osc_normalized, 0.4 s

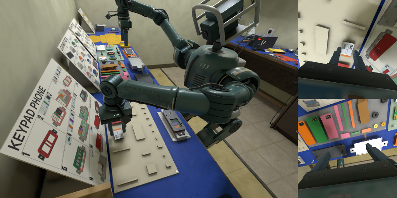R 433 -348 230, 0 0 -100, 0 -100 0, 110. L 560 195 33, 0 -1 -100, 100 6 0, 38. Base. Camera 580 596 480, -27 -76 -59, -95 30 5

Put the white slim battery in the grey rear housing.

[0.000, 0.000, 0.000, 0.000, 0.000, 0.000, -1.00, 0.000, -0.001, -0.025, 0.000, 0.000, 0.000, 0.30, 0.000, 0.000, 0.000]
